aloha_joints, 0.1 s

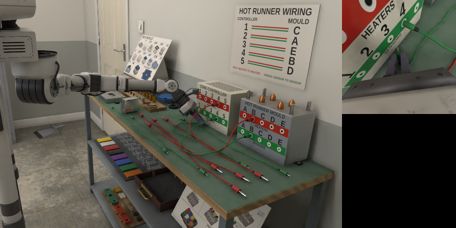R joints -55 80 91 76 81 45 28, 939 68 23, 53 -45 -72, -66 -75 -1, 11. Torso joints 633. Base. Camera 147 -995 505, 48 82 -32, 87 -50 3
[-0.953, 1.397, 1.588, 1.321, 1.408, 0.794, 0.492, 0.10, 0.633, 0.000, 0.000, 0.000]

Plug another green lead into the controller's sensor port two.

[-0.988, 1.445, 1.597, 1.398, 1.438, 0.783, 0.380, 0.00, 0.633, 0.000, 0.000, 0.000]
